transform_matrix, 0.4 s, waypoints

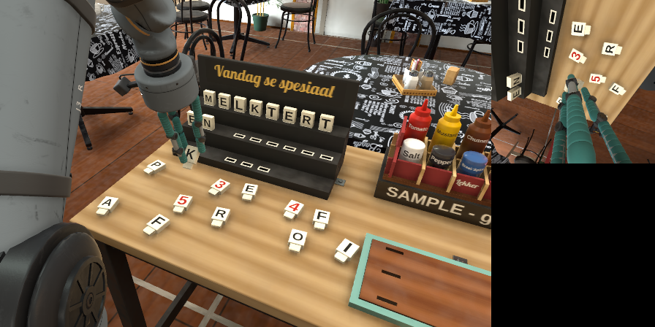R 655 118 111, 24 0 -97, -48 -87 -12, 35. Base. Camera 153 -252 511, 74 35 -58, 43 -90 1
matrix: 0.841 -0.483 0.242 0.655 -0.498 -0.867 -0.002 0.118 0.211 -0.119 -0.970 0.111; gripper: 0.035
base: 0.000 0.000 0.000

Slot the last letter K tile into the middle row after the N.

matrix: 0.657 -0.376 0.654 0.747 -0.494 -0.869 -0.003 0.084 0.569 -0.321 -0.757 0.136; gripper: 0.027
